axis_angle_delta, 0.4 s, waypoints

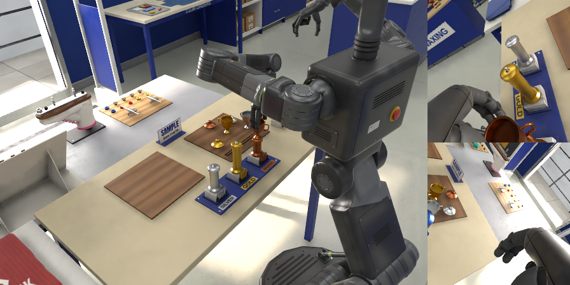R 520 -398 376, 1 0 -100, 71 71 0, 69, tips 15 5 124, 23 89 126, 7 88 126, -10 40 66, -21 39 60. L 336 61 191, 0 0 -100, 56 -83 0, 51, tips 16 -13 124, 25 -78 125, 6 -79 125, -10 -42 56, -22 -42 51. Base. Camera -518 864 926, 67 -47 -58, -60 -80 -6

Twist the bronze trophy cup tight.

right position: -0.1 0.0 0.0; gripper: 6.9; thumb: 0.0 0.0 0.0; index: 0.0 0.0 0.0; middle: 0.0 0.0 0.0; ring: 0.0 0.0 0.0; little: 0.0 0.0 0.0
left position: 0.0 0.0 1.6; rotation: 0.00 -0.01 1.00 41.9; gripper: 6.6; thumb: 0.0 0.6 0.0; index: -0.1 -1.0 0.0; middle: 0.0 -0.8 0.0; ring: 0.0 0.1 0.4; little: 0.0 0.2 0.5
base: 0.0 0.0 0.0
